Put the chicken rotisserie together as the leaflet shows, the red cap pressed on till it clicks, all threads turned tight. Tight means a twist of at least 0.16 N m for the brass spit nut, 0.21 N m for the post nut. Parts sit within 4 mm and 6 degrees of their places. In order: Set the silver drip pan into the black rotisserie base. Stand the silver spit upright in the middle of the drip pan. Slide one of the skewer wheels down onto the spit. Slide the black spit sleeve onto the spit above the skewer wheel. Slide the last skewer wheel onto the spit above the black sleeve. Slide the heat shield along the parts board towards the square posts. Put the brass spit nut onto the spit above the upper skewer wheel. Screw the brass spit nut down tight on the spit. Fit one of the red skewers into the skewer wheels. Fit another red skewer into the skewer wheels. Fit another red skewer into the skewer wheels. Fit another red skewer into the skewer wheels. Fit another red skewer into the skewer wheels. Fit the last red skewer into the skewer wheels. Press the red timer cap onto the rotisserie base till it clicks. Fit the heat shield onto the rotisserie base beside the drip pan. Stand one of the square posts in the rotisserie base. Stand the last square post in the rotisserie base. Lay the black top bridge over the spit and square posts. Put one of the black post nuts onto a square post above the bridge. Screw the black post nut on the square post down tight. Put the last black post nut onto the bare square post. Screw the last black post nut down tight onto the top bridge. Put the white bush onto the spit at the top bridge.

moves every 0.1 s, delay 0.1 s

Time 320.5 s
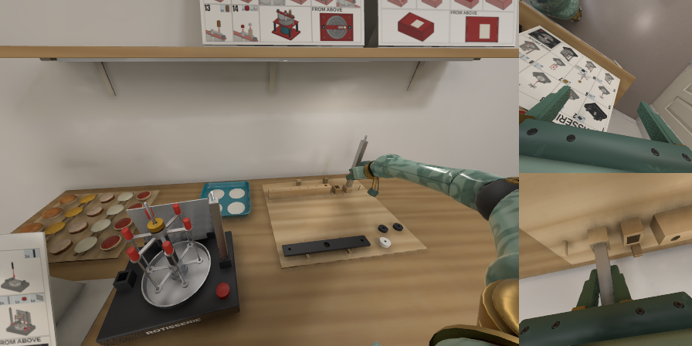C533 R602612413491571570401499488020e611552305 L320550259500600500409500459110e366524211 E475534

R500469500
R498471499
R486478493
R473483488
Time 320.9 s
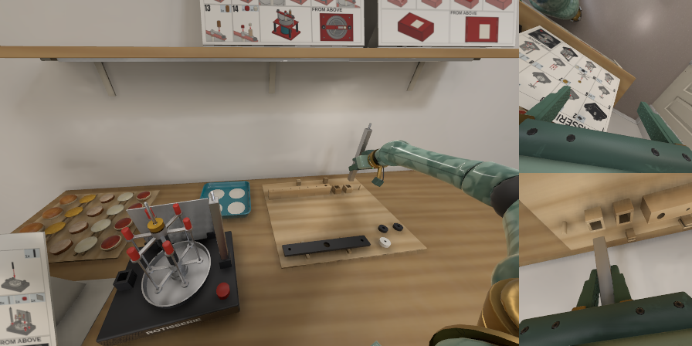C533 R601600412491571570401499488020e613549303 L320550259500600500409500459110e366524211 E475534

R461488483
R453492480
R449497478
R448501479
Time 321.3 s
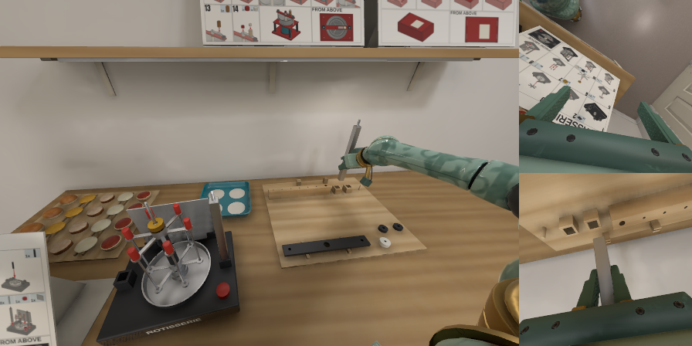C533 R584595405491571570401499488020e616547299 L320550259500600500409500459110e367524211 E475534

R448504481
R448506483
R452505485
R458503488e487501515
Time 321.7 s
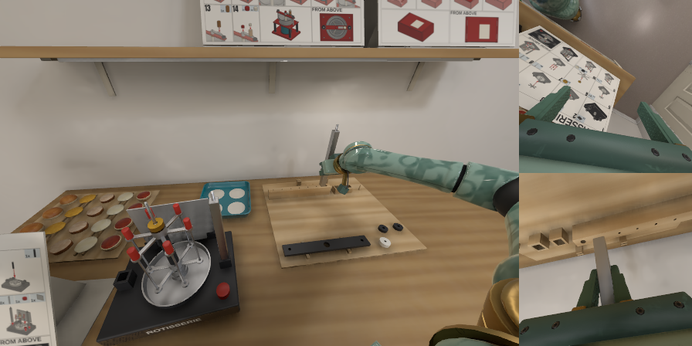C533 R562598397491571570401499488020e613548302 L320550259500600500409500459110e367524211 E475534

R468501492e488501513
R478500495
R489501496
hold
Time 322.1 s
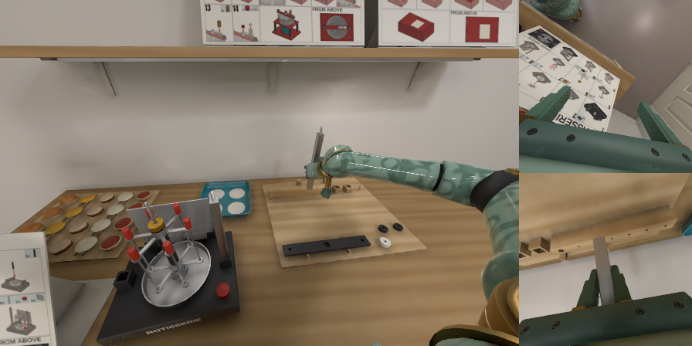C533 R549598394491571570401499488020e609549308 L320550259500600500409500459110e367524211 E475534

hold
hold
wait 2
B496503500
B488509501
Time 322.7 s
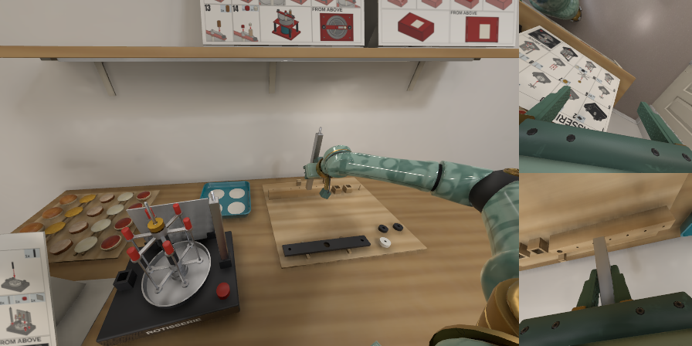C533 R549598394491571570401499488020e608550308 L320550259500600500409500459110e367524211 E475534

B480515502
B474521502
B468525502
B464528503
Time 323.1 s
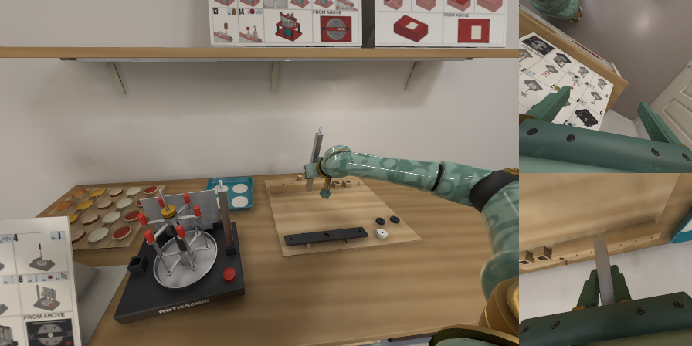C533 R549598394491571570401499488020e609550310 L320549259500600500409500459110e367524213 E475534

B463528503
B463528503
B466527502
B470524502
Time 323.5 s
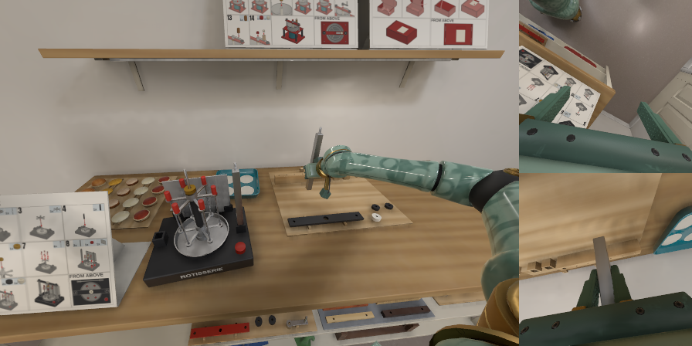C533 R549598394491571570401499488020e609550310 L320550259500600500409500459110e367524214 E475534

B476519502
B483513502
B491506501
hold
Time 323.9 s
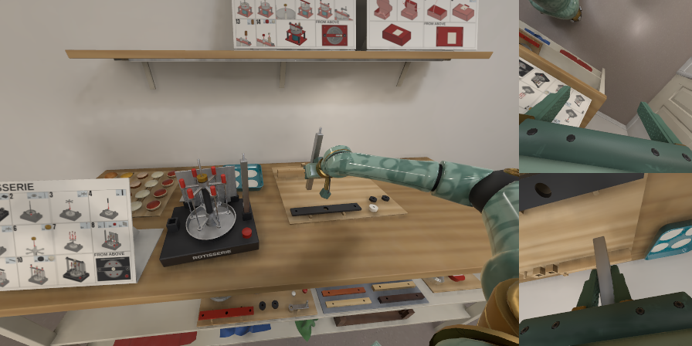C533 R549598394491571570401499488020e609550309 L320550259500600500409500459110e367524213 E475534

hold
hold
hold
hold
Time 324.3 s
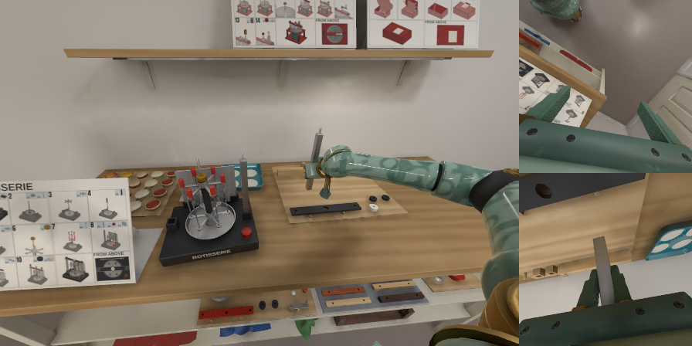C533 R549599394491571570401499488020e608550308 L320550259500600500409500459110e367524211 E475534

hold
hold
R493490495
R485479490
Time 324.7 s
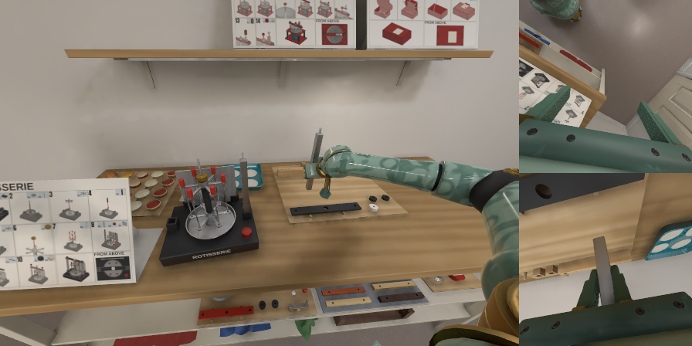C533 R549598394491571570401499488020e608550308 L320550259500600500409500459110e367524211 E475534

R474469487
R466465486
R460463487500499500500
R457464487
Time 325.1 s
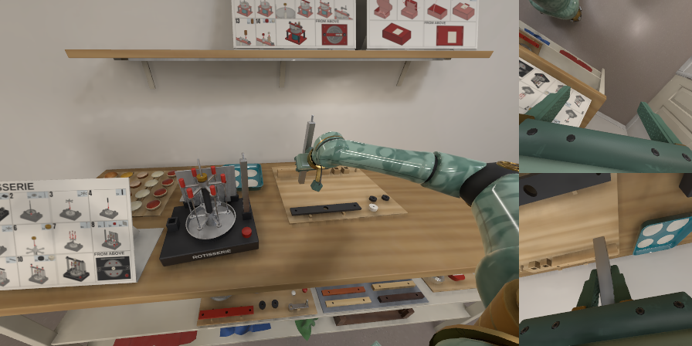C533 R537585389491571570401499488020e605548311 L320550259500600500409500459110e367524211 E475534

R455465488500499500500
R454467488e467486522
R454469489
R453470489500499500500
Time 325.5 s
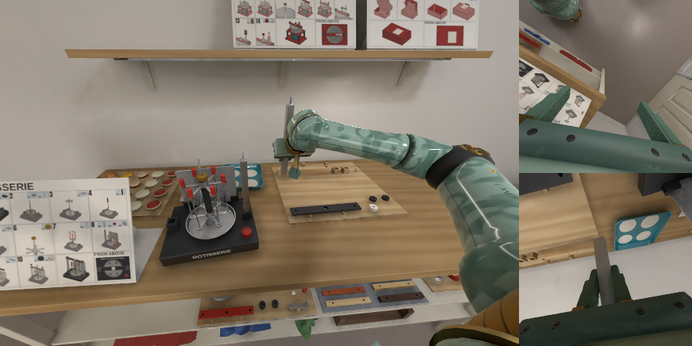C533 R518571384490571570401499487020e593544320 L320550259500600500409500459110e367524211 E475534

R452472490
R451473490501499500500
R450476489
R449477488
